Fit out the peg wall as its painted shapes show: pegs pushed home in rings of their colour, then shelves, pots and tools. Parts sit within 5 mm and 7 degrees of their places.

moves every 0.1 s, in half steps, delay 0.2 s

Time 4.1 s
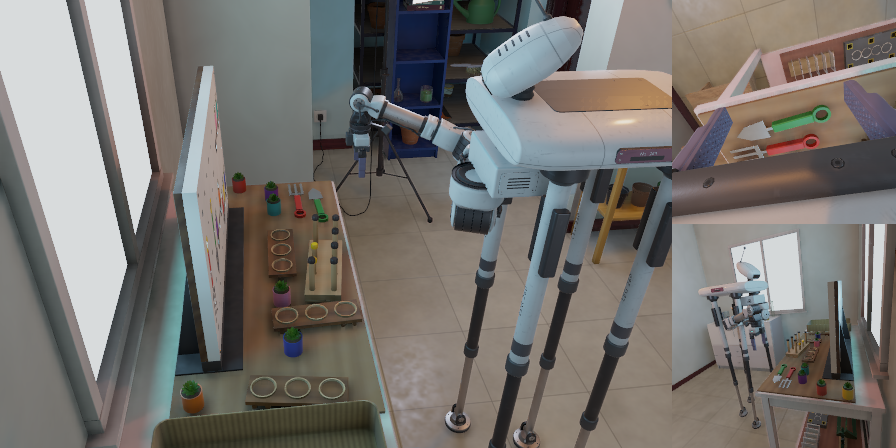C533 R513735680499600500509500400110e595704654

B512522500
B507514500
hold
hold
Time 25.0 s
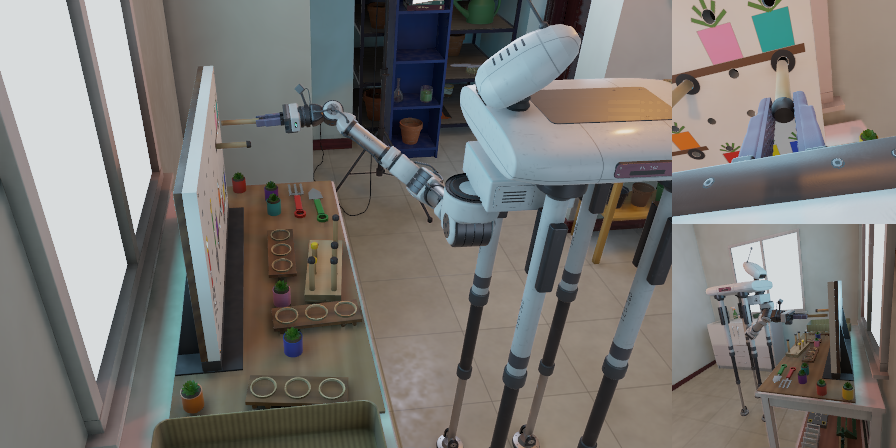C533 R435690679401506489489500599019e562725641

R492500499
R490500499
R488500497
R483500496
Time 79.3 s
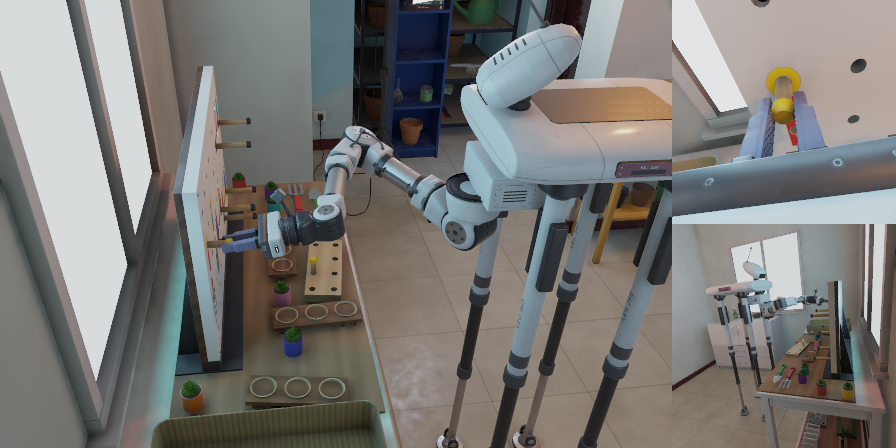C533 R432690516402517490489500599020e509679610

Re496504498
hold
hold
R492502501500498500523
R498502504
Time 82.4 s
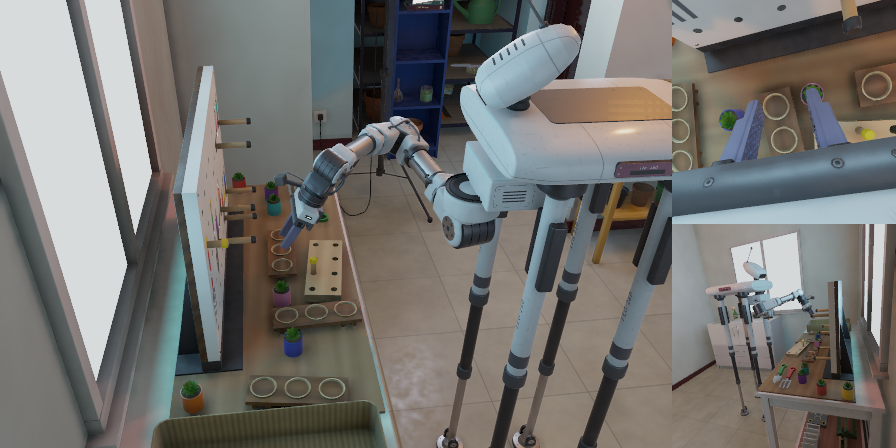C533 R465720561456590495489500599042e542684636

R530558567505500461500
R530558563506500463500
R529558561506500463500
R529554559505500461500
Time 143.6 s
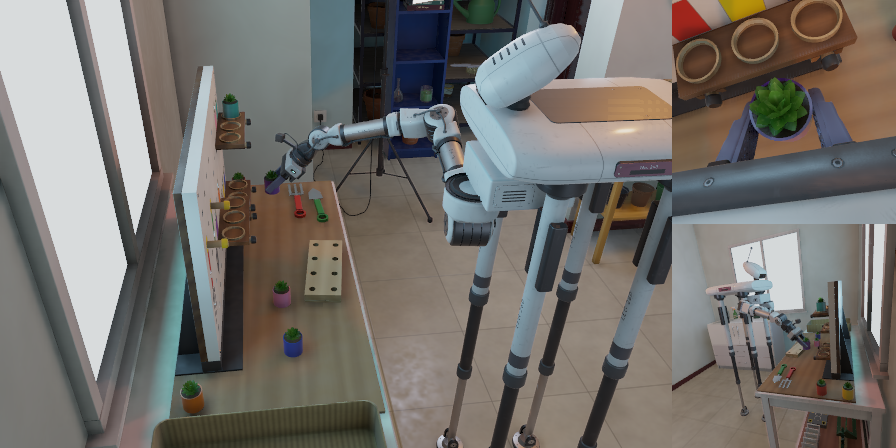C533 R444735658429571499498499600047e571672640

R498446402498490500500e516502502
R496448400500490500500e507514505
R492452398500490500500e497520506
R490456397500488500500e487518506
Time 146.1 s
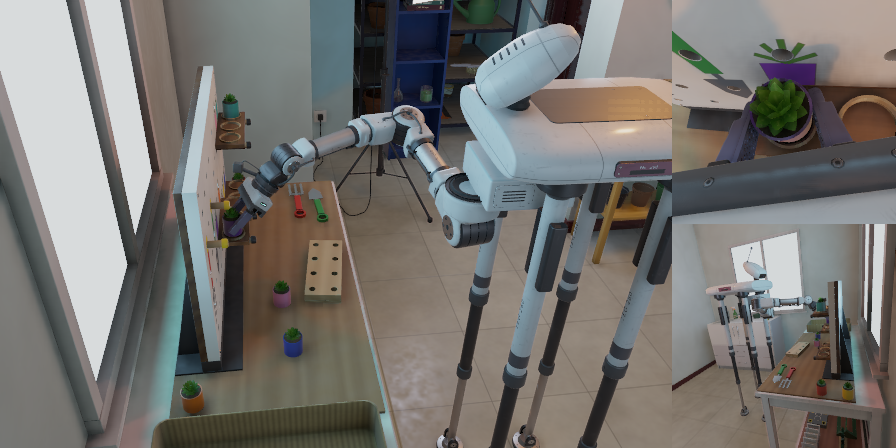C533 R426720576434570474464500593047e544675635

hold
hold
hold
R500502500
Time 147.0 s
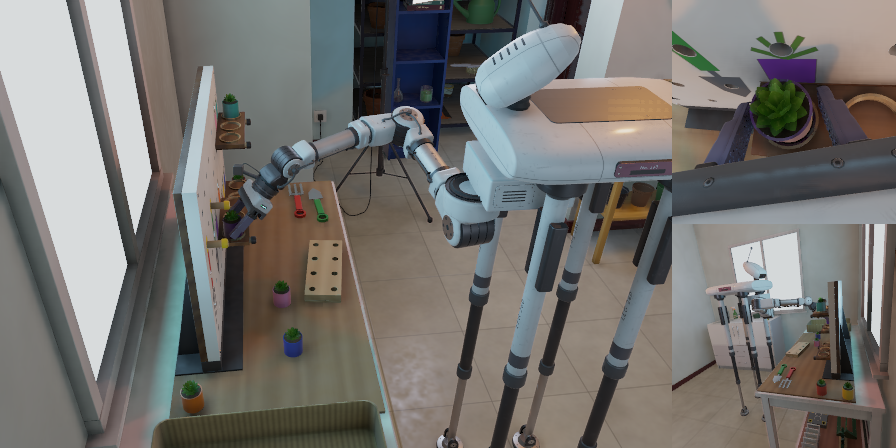C533 R426720576434570474464500593062e544675635

R532462512
R544454515500498500510
R568480512500490500500
R585518504500482500500
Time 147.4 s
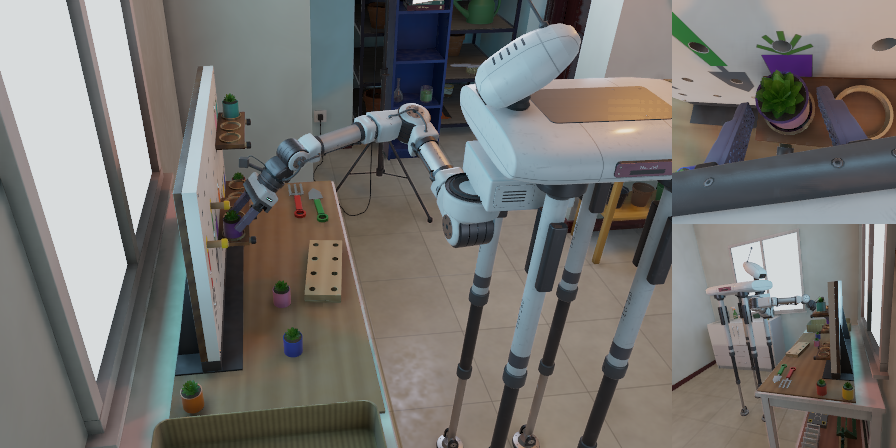C533 R432713578434570474463500593062e551672636

R584554496500480498500
R575574489500482498500
R565588486500486500500
R555592485500488500500
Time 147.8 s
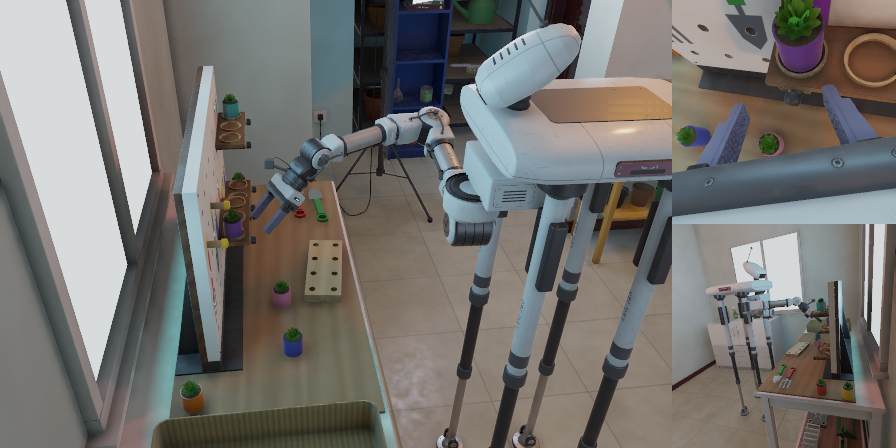C533 R450722578438570465451500587072e565680642

R548594482500490498500
R542596483500492498500
R536588484500492500500
R529576486500492500500
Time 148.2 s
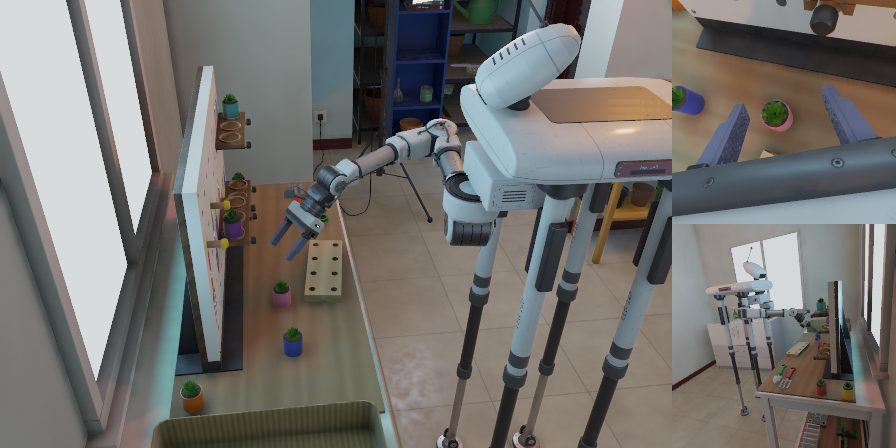C533 R461743574441570461445500584072e571690644

R519554490502494500500
R511532493502496498500
R503514496
R500504500500498500500
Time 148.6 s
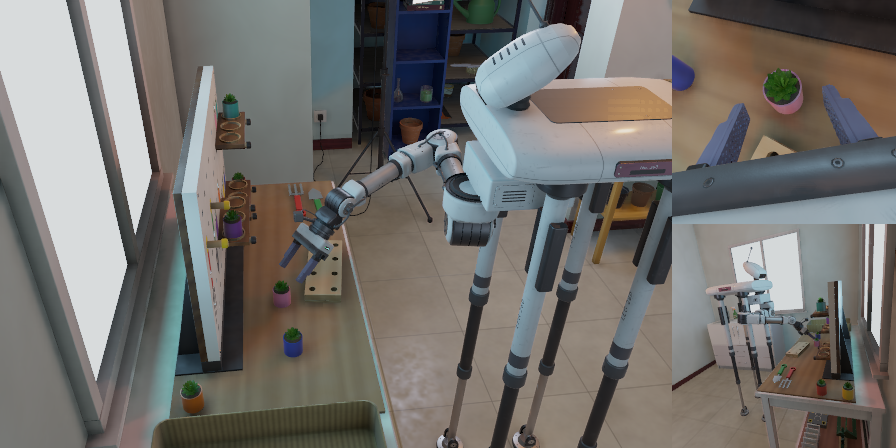C533 R465755572443571459441500581072e573697645

hold
hold
hold
hold
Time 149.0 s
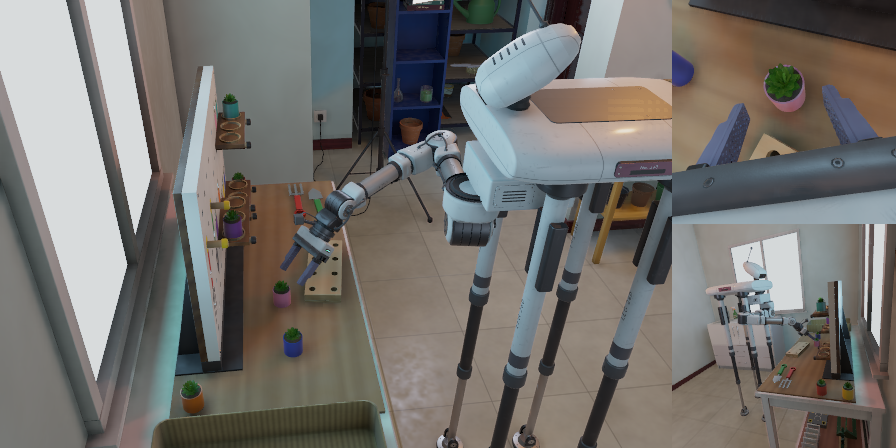C533 R465756572443571458440500580072e573697645

R496508497
R491516493
R482530486
R474542481
R471548477
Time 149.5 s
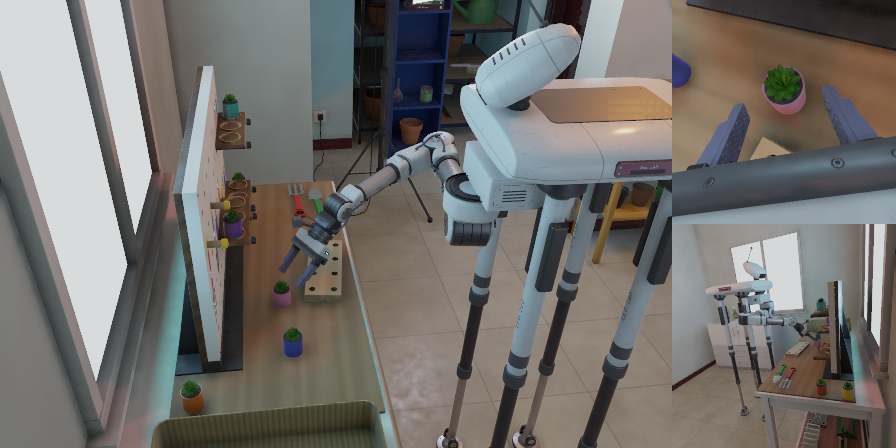C533 R463759570443571458440500580072e569699645

R471548479
R480536484
R487522490500502500470
R494510497
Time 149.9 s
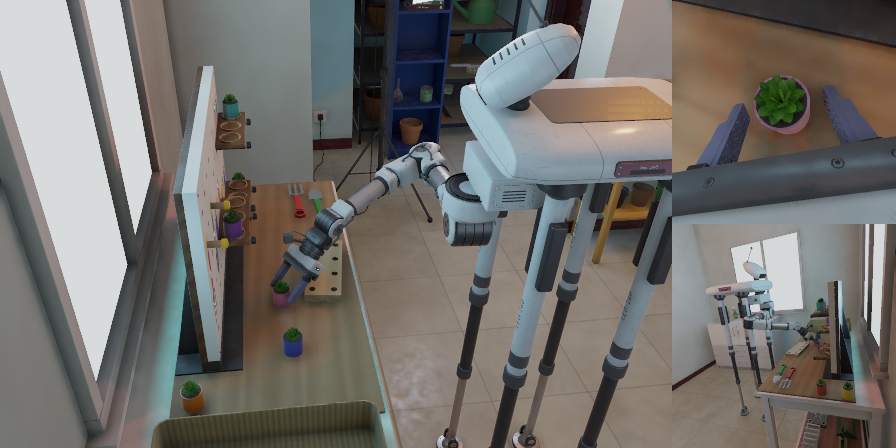C533 R457769566443571458440500580072e561707644

R498504498500500500500
hold
hold
R500500500
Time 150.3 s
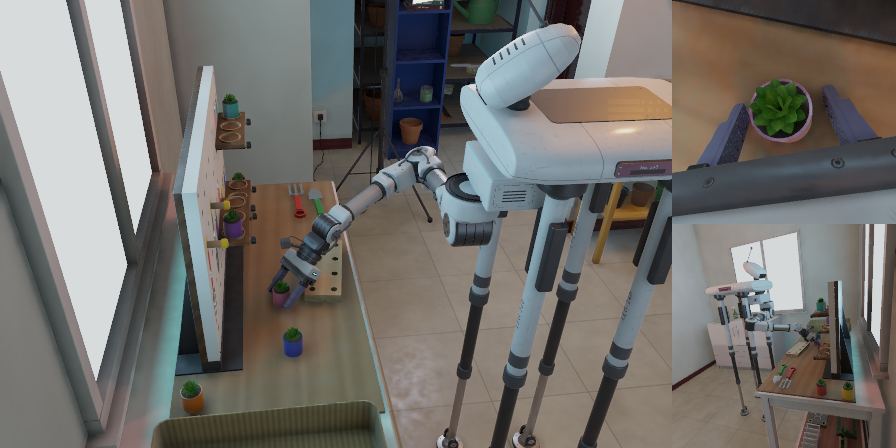C533 R456770565443571458441500581057e559709643

hold
hold
R500500500500500500494
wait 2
R500490500
R500476504500502500500
R503456522500504500500
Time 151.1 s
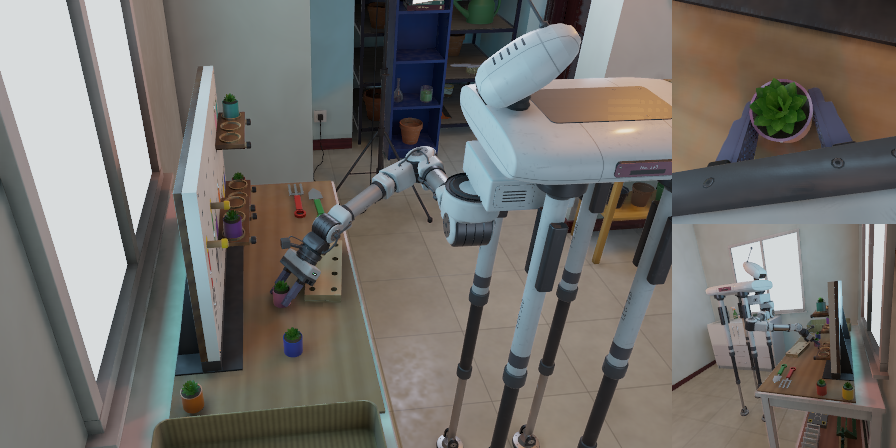C533 R456770565443571458441500581047e559709643

R505438540500508500500
R506424554500508500500
R505418560500508500500
R504414564500508500500
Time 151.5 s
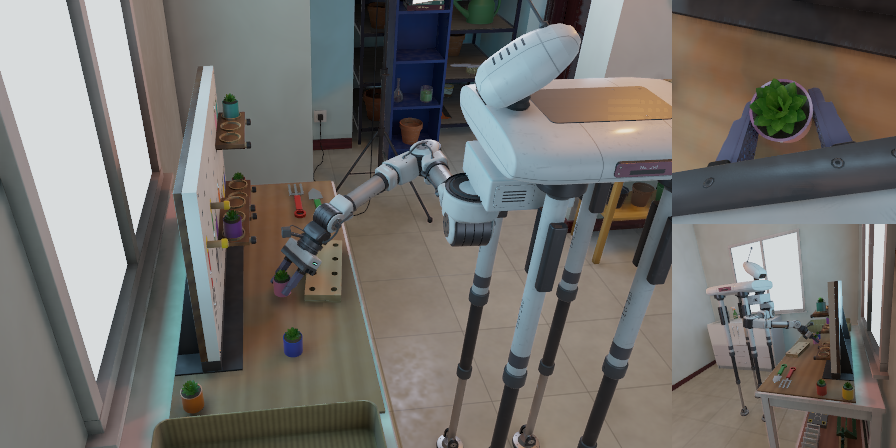C533 R457760571441571461444500583047e566699644

R502414564500508500500
R502414564500506500500
R500414564500506500500
R498414565498508500500
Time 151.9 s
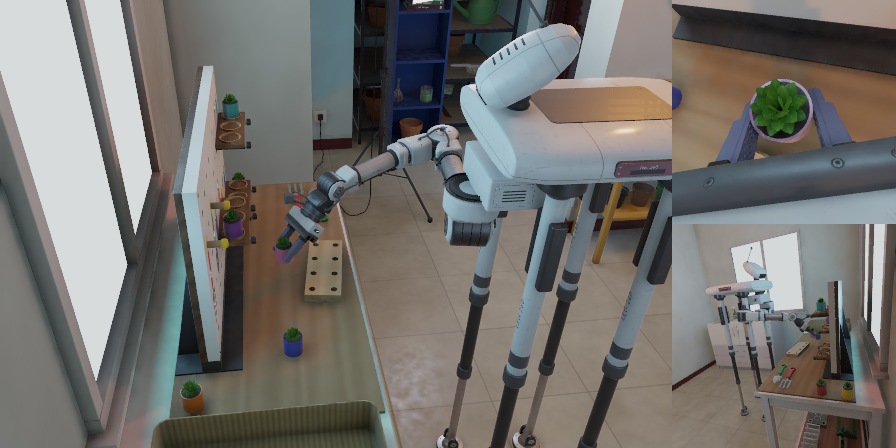C533 R458741585439571464449500586047e576690644

R496414565500508500500
R494416565500508500500
R492416565500508500500
R490416566500508502500
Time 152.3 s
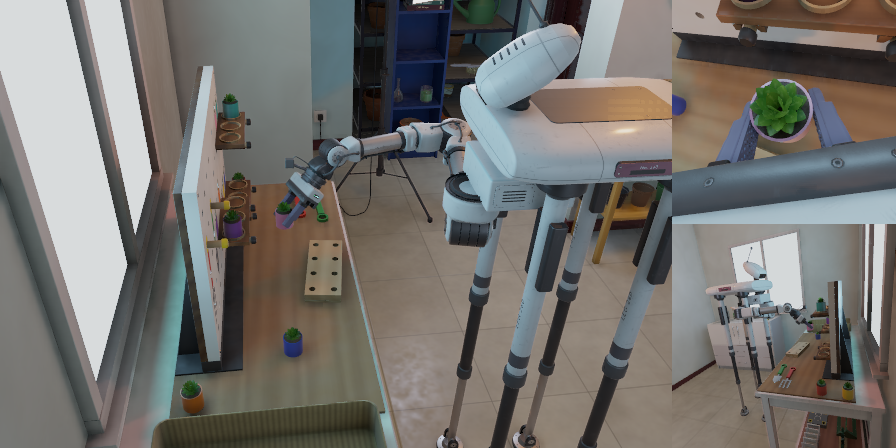C533 R457720601437571468455500589047e581686643

R486416566500510502500
R482418567500510500500
R478420567500510500500
R474424570500510500500
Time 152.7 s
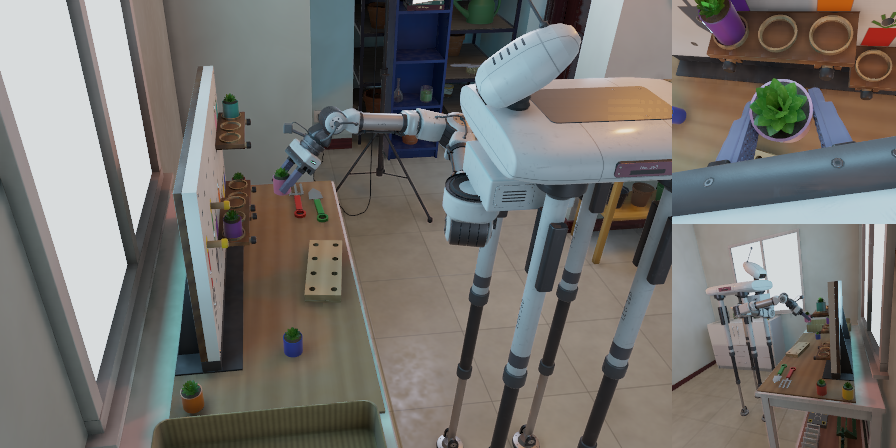C533 R455704614435571472460500592047e580680642

R470424570500510500500
R462428571500512500500
R454434572502514502500
R444444573502514502500
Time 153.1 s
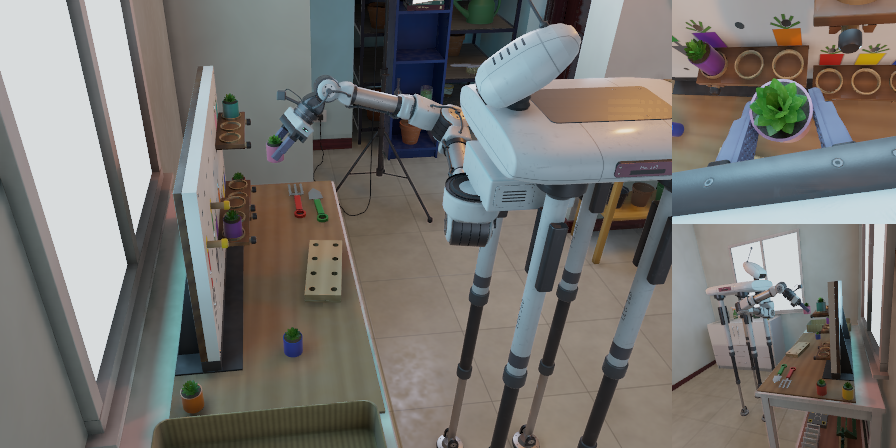C533 R449687629434571476467501594047e572674640

R436452572500514500500
R426466569500516500500
R419480566502516500500
R422496554502516502500
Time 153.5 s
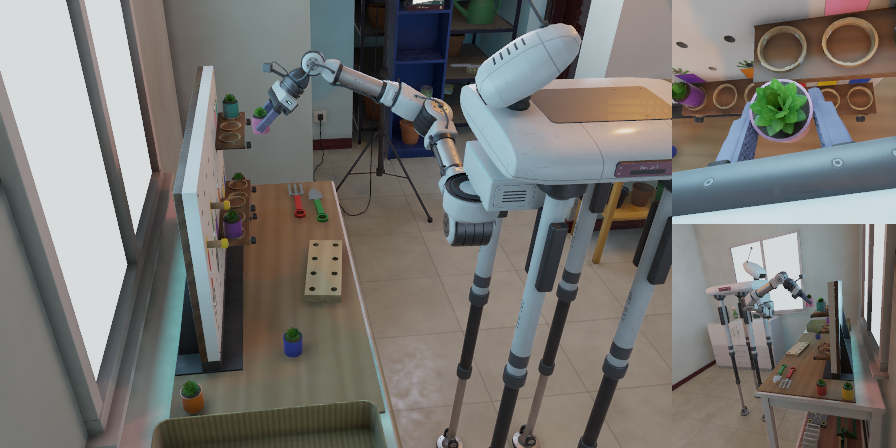C533 R437675645432571483476501597047e555669636

R428508541502514502500
R449512526502512500500
R467512512
R484508504502504502500
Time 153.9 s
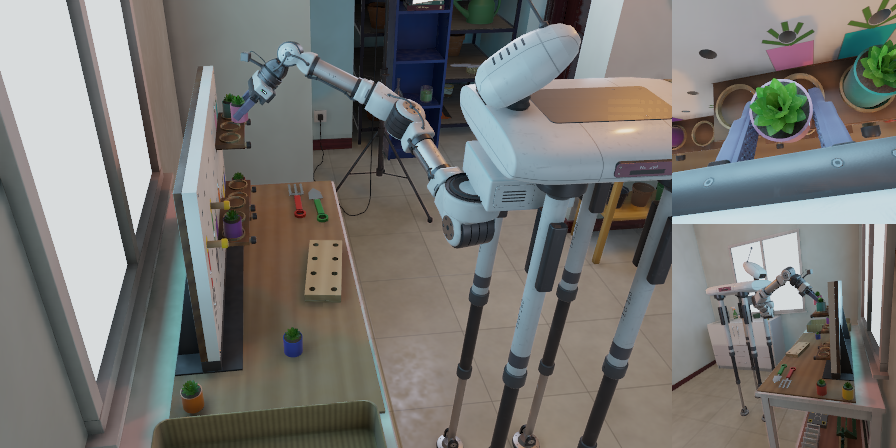C533 R420675656430571491487501599047e538668629

hold
hold
hold
R496508500498500500500
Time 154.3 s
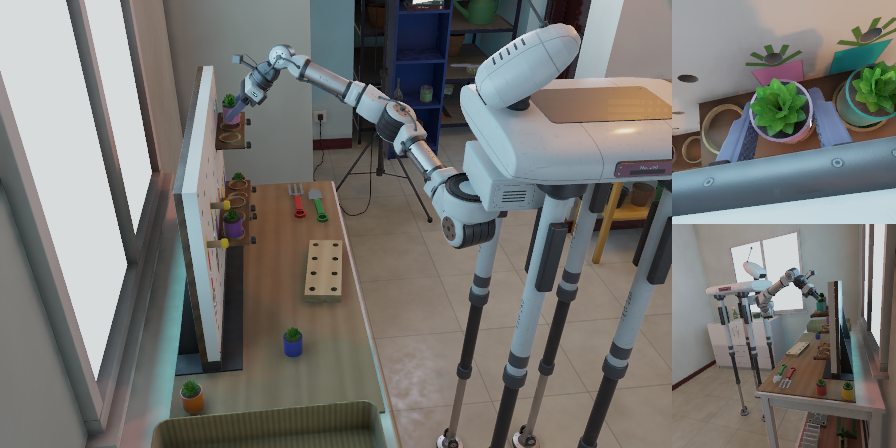C533 R418676656430571493489499599047e537669629

R492518499496500502500
R492520499
R496518500500500502515
R500512500
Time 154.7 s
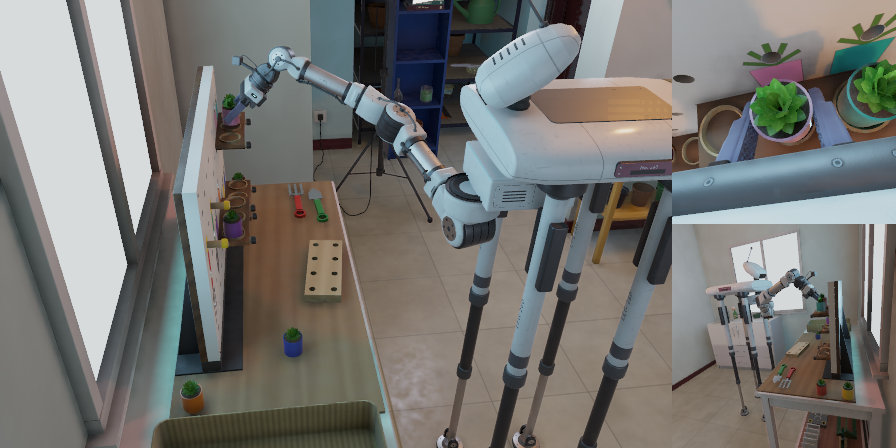C533 R417678656429570491489501599047e536671630

R500506500
hold
hold
hold
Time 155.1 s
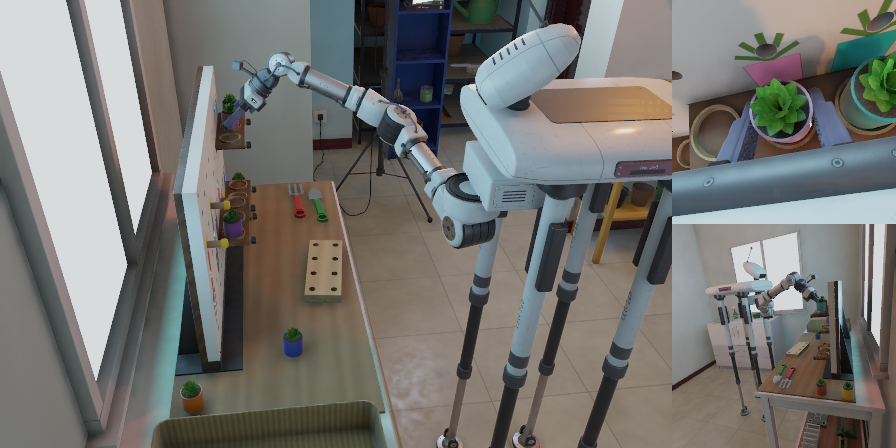C533 R417681656428569492489501599047e537672630

hold
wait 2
R508492501
R518480502
R535460504
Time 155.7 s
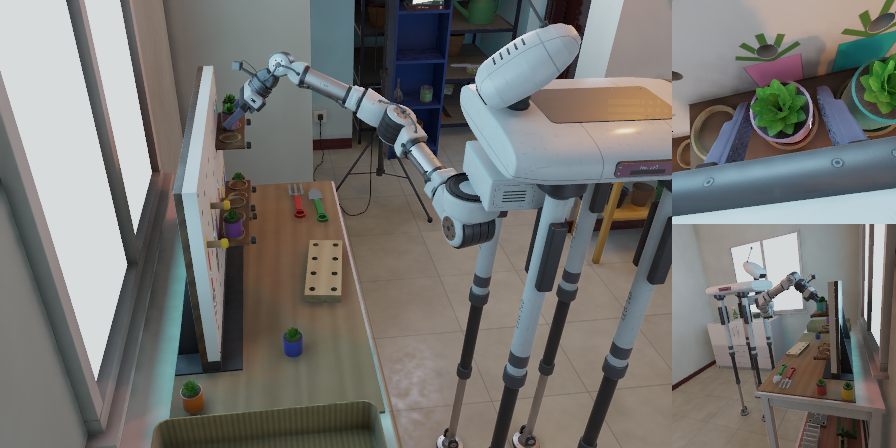C533 R417680656428569492489501599062e538672631

R551446502
R568454480
R577474452
R572498431e596502527
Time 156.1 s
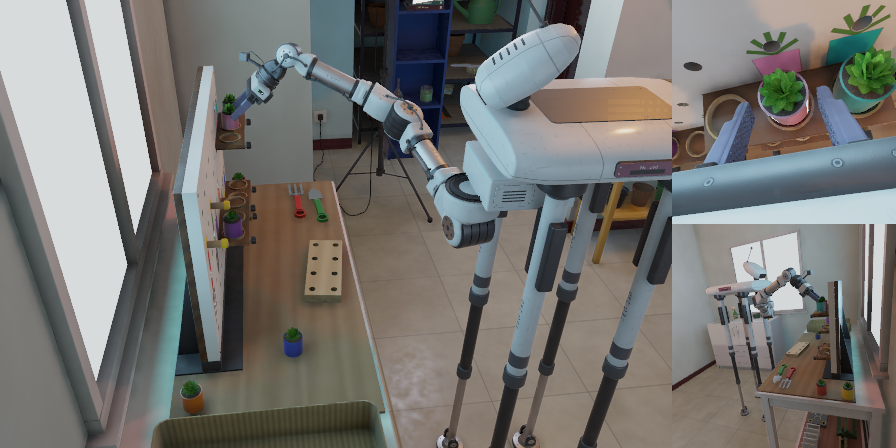C533 R426671656428569492489500599062e547667633

R562514416498500502500e585512524
R549526407e578506515
R543532402e560512511
R536534399500498502500e542522511
